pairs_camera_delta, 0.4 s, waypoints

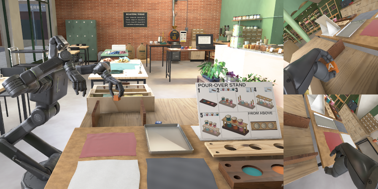R -351 -5 1408, 0 96 27, 77 17 -62, 26, tips 16 18 124, 15 75 125, 6 44 74, -10 40 66, -22 39 60. L -165 8 1620, 13 99 2, -92 11 38, 30, tips 15 -24 124, 24 -69 125, 6 -69 125, -10 -43 56, -22 -42 51. Base. Camera 1391, 0 -97 -26

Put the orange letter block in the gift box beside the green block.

R: position x=+0 y=+0 z=+0 grip=+1 thumb thumb_x=+0 thumb_y=+0 thumb_z=+0 index index_x=+0 index_y=+0 index_z=+0 middle middle_x=+0 middle_y=+0 middle_z=+0 ring ring_x=+0 ring_y=+0 ring_z=+0 little little_x=+0 little_y=+0 little_z=+0 | L: position x=-70 y=-29 z=+65 rotation rx=+0.0 ry=+25.2 rz=+6.7 grip=-14 thumb thumb_x=+2 thumb_y=-25 thumb_z=-8 index index_x=-1 index_y=+13 index_z=-3 middle middle_x=+0 middle_y=+12 middle_z=-4 ring ring_x=+0 ring_y=+0 ring_z=+0 little little_x=+0 little_y=+0 little_z=+0
